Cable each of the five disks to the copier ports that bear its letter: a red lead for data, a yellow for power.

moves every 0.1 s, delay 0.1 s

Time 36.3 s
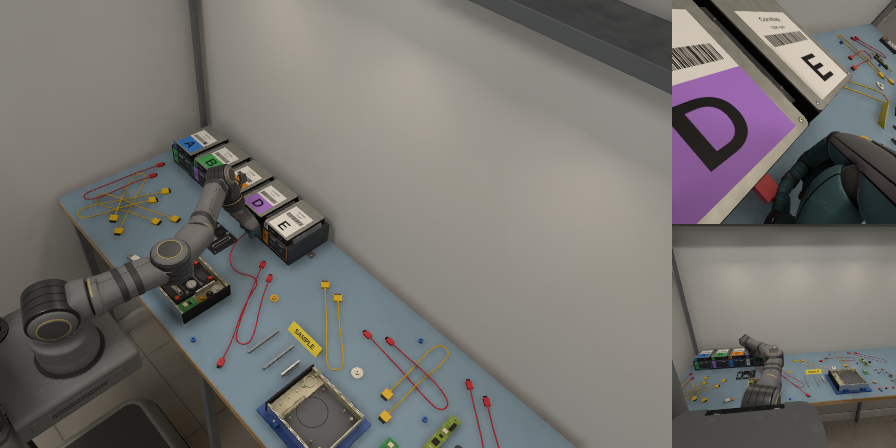C546 R464791519492597522577520439000t514534588i516543591m505537556e431741446

R499498499t500491503i498511501
R496493497t500492503i499505500m500500503
R492481493t500493503i500501500
R489470488t500496501i500501500m500500501
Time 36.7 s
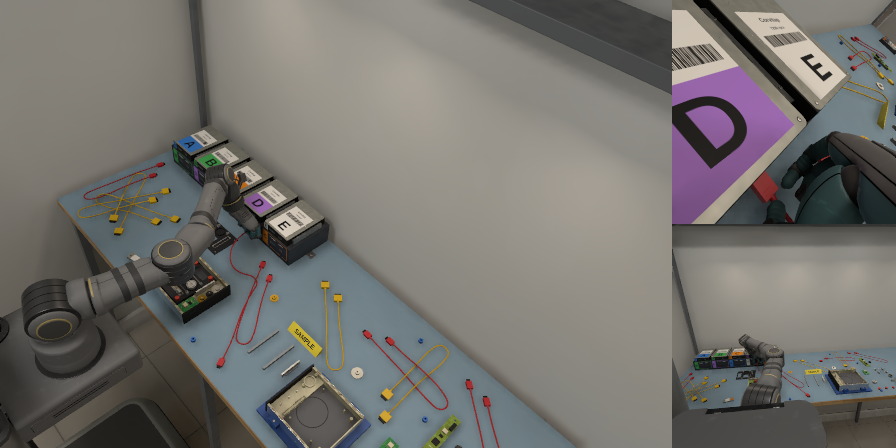C546 R464791519492597522577520440008t515525591i515554592m505537562e431740445

R487461485t500499500
R486460485t500501499e506471484
R488466487e504472487
R491475490i500499500e501474491
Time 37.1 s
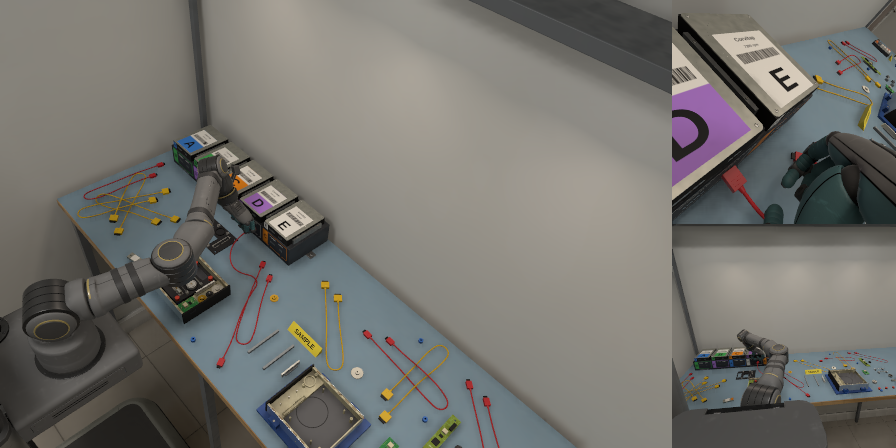C546 R460780515492597523577520440010t514524591i515555592m505537562e434735441

R495485494
hold
hold
hold
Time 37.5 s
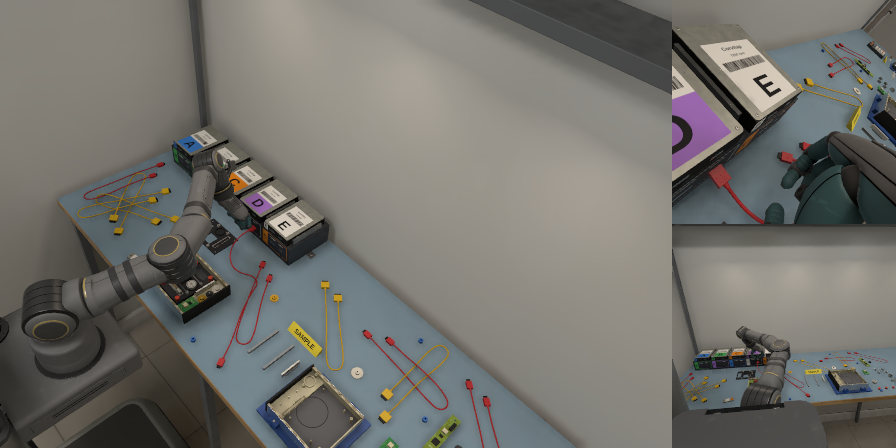C546 R458775513492597522577520439009t514524590i515554592m505537562e434729438

R500499499
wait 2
R502499494501499498500e503493491
R505499486502497495500e506486481
R512498471504493489500e513483458
